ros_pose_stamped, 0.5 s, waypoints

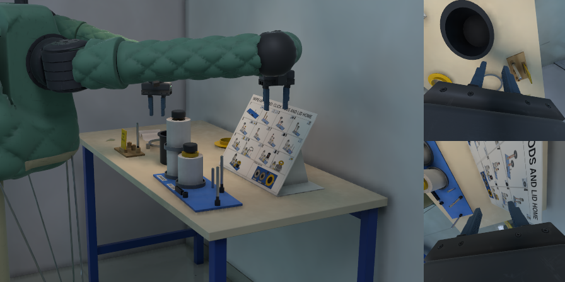R 801 -299 282, 0 0 -100, 95 -32 0, 58. L 694 247 186, 1 0 -100, -66 75 0, 35. Base. Camera -720 -1828 697, 61 75 -24, 78 -63 0
right_pose: {position: {x: 0.8009, y: -0.2989, z: 0.2821}, orientation: {x: 0.813, y: 0.583, z: 0.000, w: 0.001}}
right_gripper: {position: 0.0582}
left_pose: {position: {x: 0.6941, y: 0.2465, z: 0.1863}, orientation: {x: -0.352, y: 0.936, z: 0.000, w: 0.003}}
left_gripper: {position: 0.0350}
base: {forward: 0.0000, left: 0.0000, turn_left: 0.000}

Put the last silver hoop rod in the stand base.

right_pose: {position: {x: 0.8009, y: -0.2979, z: 0.2828}, orientation: {x: 0.812, y: 0.583, z: 0.000, w: 0.000}}
left_pose: {position: {x: 0.6677, y: 0.3393, z: 0.1707}, orientation: {x: -0.351, y: 0.936, z: 0.002, w: 0.002}}
